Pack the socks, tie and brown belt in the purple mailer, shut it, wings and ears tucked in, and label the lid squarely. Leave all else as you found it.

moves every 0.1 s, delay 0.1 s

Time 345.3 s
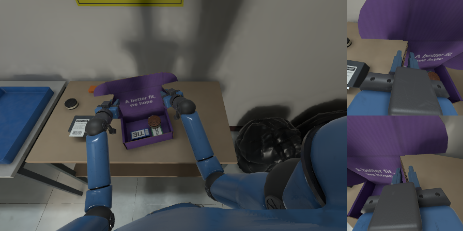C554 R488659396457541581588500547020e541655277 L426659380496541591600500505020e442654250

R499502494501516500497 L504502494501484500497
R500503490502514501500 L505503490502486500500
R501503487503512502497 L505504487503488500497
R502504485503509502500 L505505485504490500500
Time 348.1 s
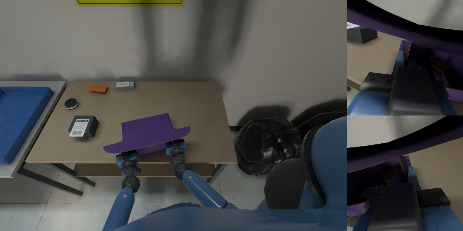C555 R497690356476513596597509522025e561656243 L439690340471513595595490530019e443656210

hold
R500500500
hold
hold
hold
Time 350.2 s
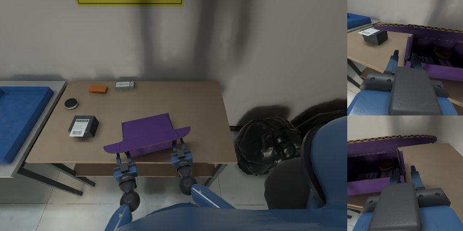C555 R507687340483517597597485520038e574652235 L438686322465516592593515532042e437652196

R524498495501502474500 L481493487487497524500
R523497496500502473500 L481493487487498523500
R522497497499502473500 L482494486486499522500
R520495499497501474500 L482493487484500522500
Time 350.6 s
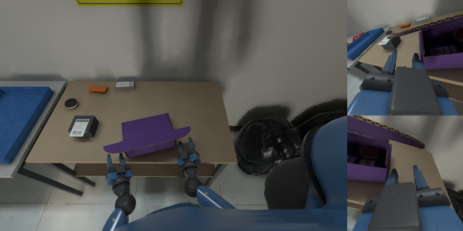C554 R517686338493520598583447517044e578650231 L430683316456520588580553528043e436650191

R518494501496500474500 L482493488484500522500
R515492504496499473500 L483493490484500521500
R512491506496499473500 L485492493483501520500
R509489509495498474500 L486491498482502520500
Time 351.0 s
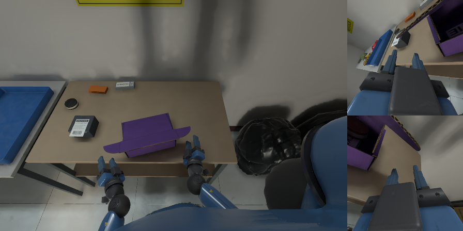C554 R525683339503527596555419521044e578648227 L423680311449526582558581511043e438648187

R507487511493498474500 L488491503481502519500
R505485513492497474500 L490490508481503518500
R503484514492496475500 L491489512480504518500
R500484514492495476500 L494489515480505518500
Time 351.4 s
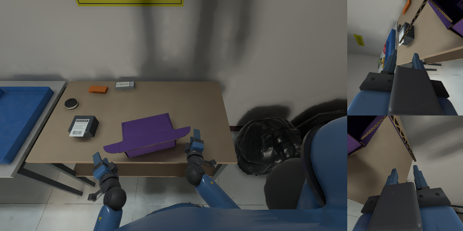C554 R527677344511534593520407532044e573650228 L417676313444534575533593483043e442650189

R497485512491495477500 L499489517481505516500
R486489505494497483500 L511492515486504511500
R476494498497498490500 L522496512492502506500
R475498495 L525498509
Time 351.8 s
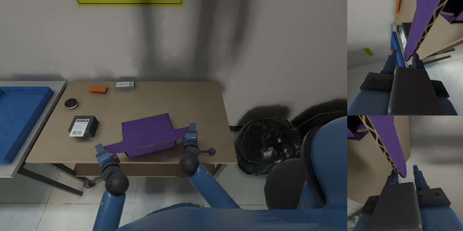C555 R523672348516540590491410542044e568653234 L420672320441540570513590459043e442653199

R479499495499500499460 L521499506500500501460
R487499497500500500460 L513500503500501500460
R495500499500500500460 L505500501500501500460
R500500500500500500464
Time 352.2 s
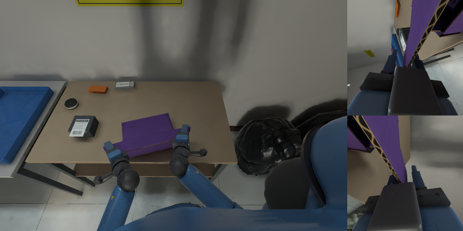C555 R516671346517540590488410543029e566655241 L428671322441540570511590457043e440655205

R500500500
hold
L500500500500500500469
hold
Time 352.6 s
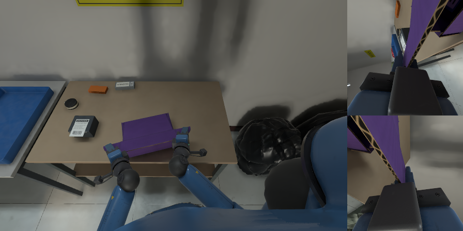C554 R516671346517540590489410543007e566655241 L428672322441540570511590458010e440655205

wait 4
L500500500500500500500
hold
hold
R500501499500500501500 L500502500501500500500
R500503498501500502500 L500503499502499499500
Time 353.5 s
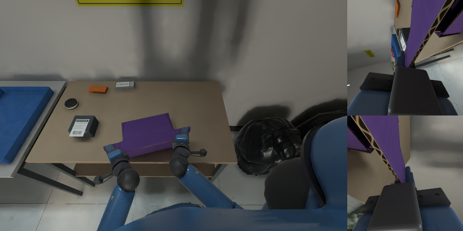C554 R516671346517540590489410542007e566655241 L428671322441540570511590458006e440655205

R501504498502500503500 L500505498503499499500
R501506497501501504500 L500506498503499498500
R501507497501501505500 L501507497504498497500
R501508496501502506500 L501508497504498496500
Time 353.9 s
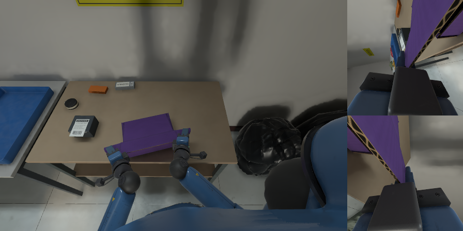C554 R516674345516539591494409540007e567655241 L428674321441539571515591462006e439655204

R501509496502502507500 L501510497505497495500
R501510496502503509500 L501511497506497493500
R500511496501503511500 L501512497506496492500
R500512496501504512500 L502513497506496491500
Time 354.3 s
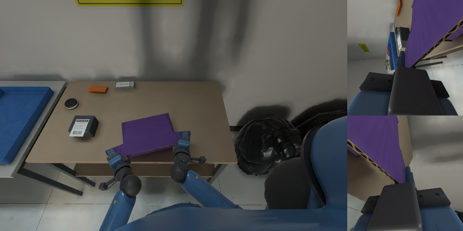C554 R516678344516538591507407537007e569654240 L428678320441538571525593471006e438654202

R500513496501504513500 L502513497507496489500
R499514496500504514500 L502514497508495488500
R499515496500504516500 L503515498508495487500
R498515496500504517500 L503515498508495486500
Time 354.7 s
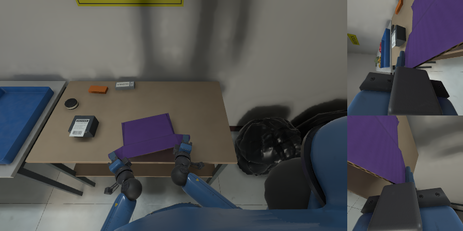C554 R516684342514539591528410535007e570654239 L429684318443539572541590484006e437654201

R497515496500504518500 L504516499509495485500
R497515497500504519500 L504516499509495484500
R496515497500504520500 L505516500509496483500
R495515497499503520500 L505515500509496482500
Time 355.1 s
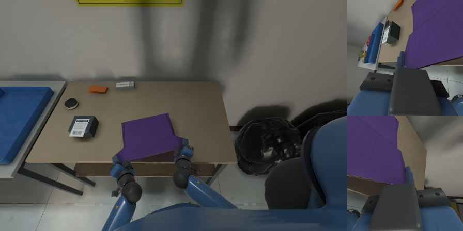C554 R515690340508542590554422531007e572653238 L431690317448542574562578500006e437653199

R495515497499503520500 L506515501509496481500
R494515498499503521500 L506515501509497481500
R493514498499503521500 L506514502509497481500
R493513498499502521500 L507513502509497481500
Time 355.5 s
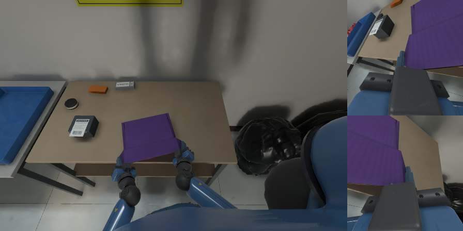C554 R512697339499544590577443529007e573653237 L434697318456544578581557514006e437653198

R493512498499502521500 L507511503509498482500
R493511499499501520500 L507511503508498482500
R493509499499501518500 L507509503508499483500
R494508499499501518500 L506508503507499484500
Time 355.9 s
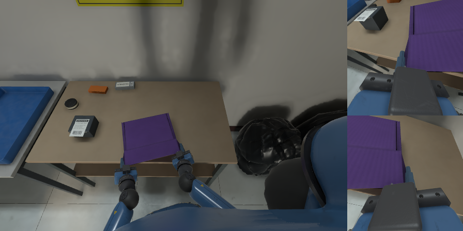C554 R509702338488544589591470527007e573652235 L437702319465543583593530523006e438652196

R494507499498500517500 L506507502506499485500
R495507499498500515500 L505506502506499486500
R495505499499500513500 L504505502505500488500
R497504500499500511500 L503503502504500490500
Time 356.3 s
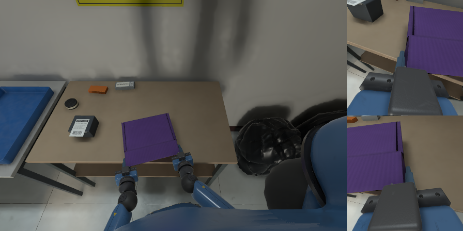C554 R506705338479542588596493526007e573652234 L440705320473541587596508526006e439652196

R498502500 L502502501503500494500
R500501500500500502500
L500500500500500499500
hold
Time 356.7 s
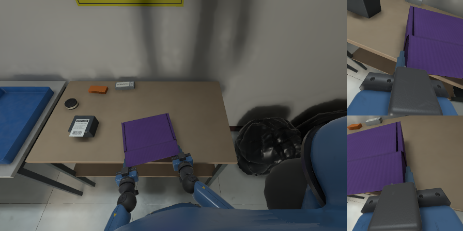C554 R505705337476540588597500526007e572652233 L441706320476540589597500526006e440652195

hold
R500501501501500501500 L499500501501500500500
R500501501503500501500 L499500501503500501500
R501502502504500501500 L499501502505500501500
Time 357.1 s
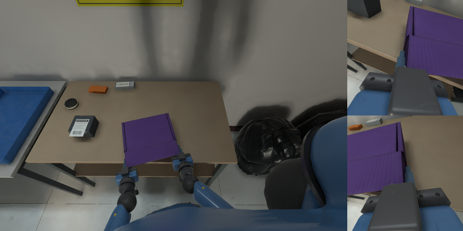C554 R505705338476539589597500526007e572652234 L441706320476539589597500526006e440652196

R501502503506500501500 L499501503506500502500
R500502503506500502500 L498501503506500502500
R500502503506500502500 L498501503506500501500
R500502503506500502500 L499500502506500501500
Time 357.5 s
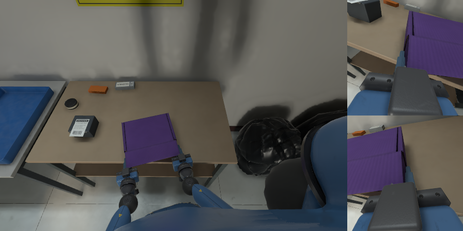C554 R505706339475530592597500526007e571653235 L440706321475530592597501526006e440653197

R500501503505500502500 L499500502506500501500
R499501502504499503500 L500499502505500499500
R498501503503499504500 L500499503504500498500
R498500503502499504500 L500499503504501498500
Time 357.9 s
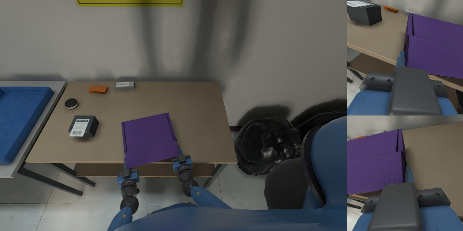C554 R505707340475523594597500526007e570653237 L440707322475523594597500526007e440653200

R498500504502499504500 L500500504504501498500
R499501504503499502500 L500499503503500500500
R500501503503500500500 L499499501503499501500
R500501503504500500500 L498499502503499502500
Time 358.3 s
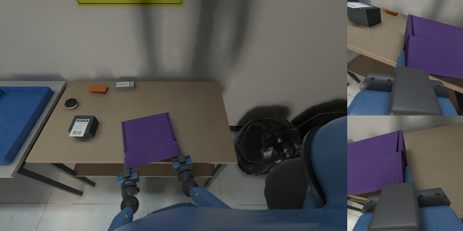C554 R504707340474519595596502526007e569654237 L440707323475519595597498526006e440654200

R500500504504500499500 L498499503503499503500
R500500505504500499500 L498499503503500502500
R500500505504500500500 L499499503503500501500
hold
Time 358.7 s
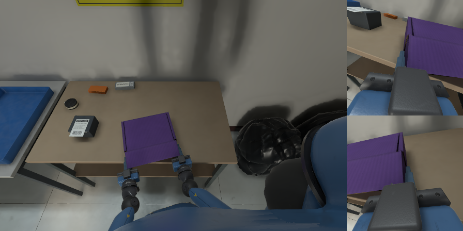C555 R504707341474515596597499526007e568654238 L440707323474514596597501526006e441654202

L499499499
hold
hold
L500499499500500500510
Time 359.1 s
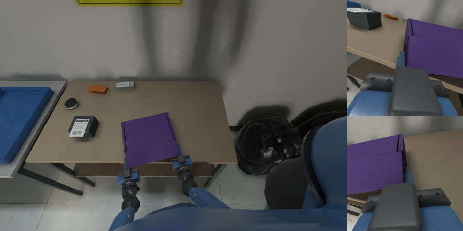C554 R504707341474514596597499526007e567654239 L440707324474514596597501526006e441654203

hold
hold
hold
hold
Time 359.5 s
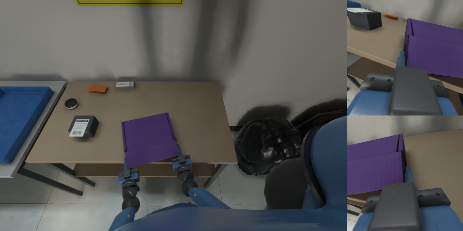C555 R504707341474514596597499526007e567654238 L440707323474514596596501526010e441654202

L500499500
L500499499
L502500491
L505500480
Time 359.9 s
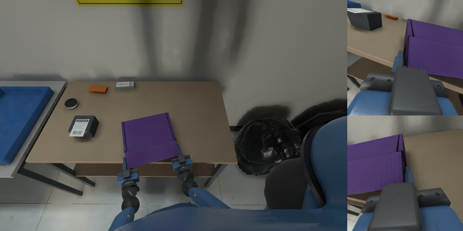C555 R504707341474514596597499526007e567654238 L440707323474514596597501526016e441654202

L509499469
L511497463500500500483
L512494462499500500500
L512489466496501499500
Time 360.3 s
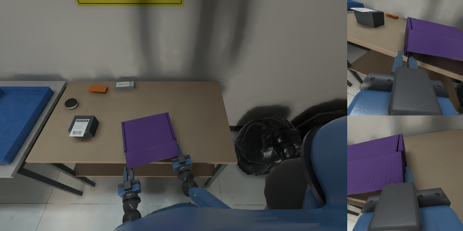C554 R504707341474514596597499526007e567654239 L444706309474514596597501526016e433651195

L510479481491502498500
L509470497487503498500
L514467507484504497500
L520471513483504496500
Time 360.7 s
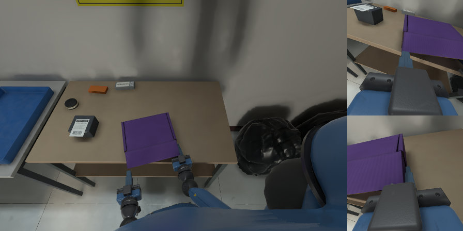C554 R505707341474514596597499526007e567654239 L448696302478530593597502523000e420646189

L527482519483504497500
L533493524483505497500
L534500525484505497500
L530502522486504497500
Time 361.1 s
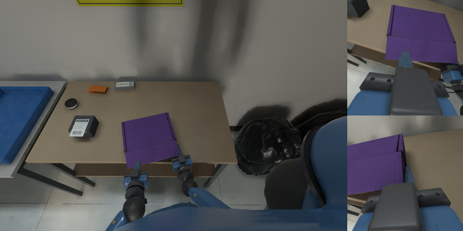C554 R504707341474514596597499526007e567654239 L461689311486554583599501516000e425649193

L520506517491503498500
L509511512495502499500
L502513508
R500499500501500500510 L499512506
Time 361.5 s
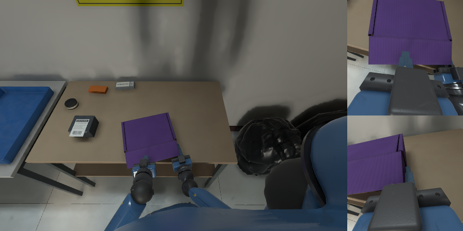C555 R504707341474514596597499526007e567654238 L468693318491564576599500512000e433654204

L499507503
hold
L500501500
R500499499
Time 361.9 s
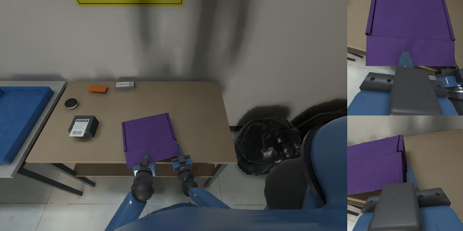C554 R504707341474514596597499526017e567654239 L468695320491564576599500512000e434654205

hold
R500500498
R503500490
R506499479
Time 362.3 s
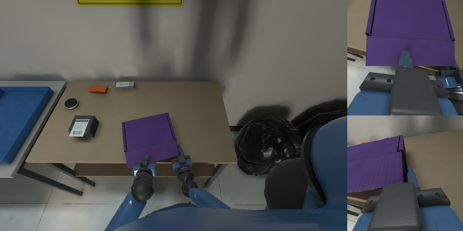C554 R505707340474513596597499526017e567654239 L468695320491564577599500512000e434654205

R509499467
R511497459500500500540
R512488462498500500540
R510478470496500499540
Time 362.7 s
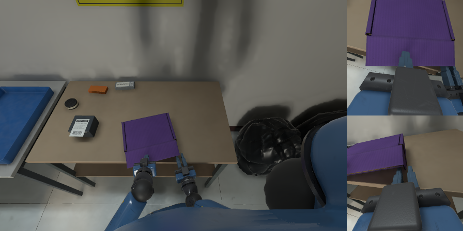C554 R509706325474514596597499526017e579651239 L468695320491564577599500512000e434654205

R508465483494500498540
R505454495491500498540
R502450502490500498532
R497452507489500497500
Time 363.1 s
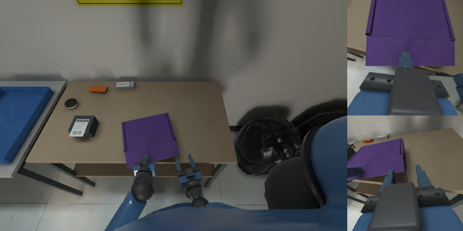C554 R512689319475526593597500526057e595644240 L467695320490564577599500512000e434654205

R487461519488500497500
R476471531487500497500
R468484541488500496500
R462496547488499496500
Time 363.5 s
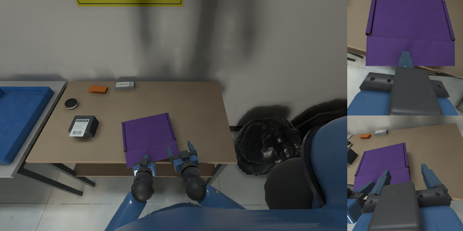C554 R505673329477544587597500525085e587646231 L467695320490564577599500512000e434654205

R460502549488499497500
R461502548488500497500
R461502548488500497500
R461502548488500497500
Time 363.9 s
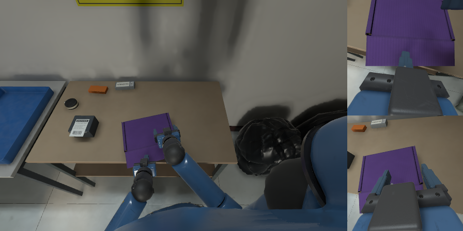C554 R487674350479560577597500526085e558657247 L468695320491564576599500512000e434654205

R461501548489500497500
R461501547489500497500
R462502547488500497500
R463503546489500497500
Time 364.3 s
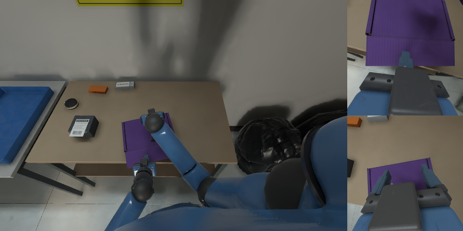C554 R470675372483574565597500526085e534655273 L468695320491564576599500512000e434654205

R470510537491500498500
R479520526494500499500
R488529516497500500500
R495533508499500500500
